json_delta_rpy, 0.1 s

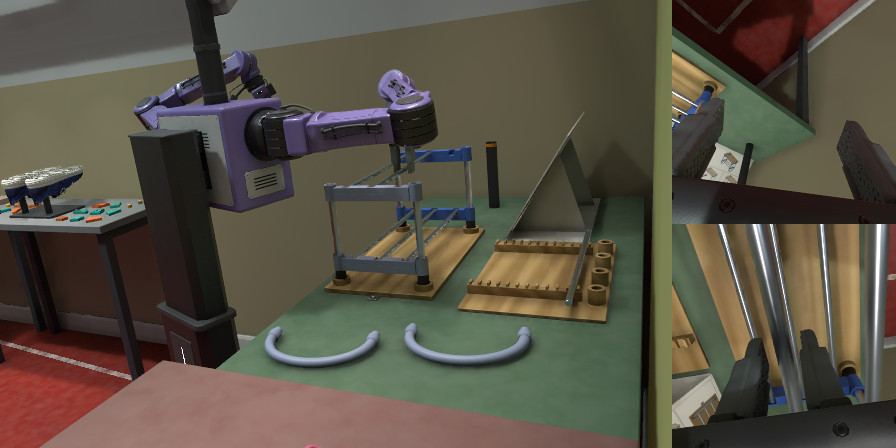R 419 -267 243, 1 0 -100, -36 93 0, 28. L 424 276 371, 32 -22 -92, 56 83 0, 94. Base. Camera -713 -1305 543, 62 74 -27, 74 -67 -12

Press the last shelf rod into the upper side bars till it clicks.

{"right": {"position": {"x": 4.6, "y": -7.9, "z": 6.2}, "rotation": {"roll": -1.3, "pitch": -0.4, "yaw": 0.0}, "grip": 0.54}}
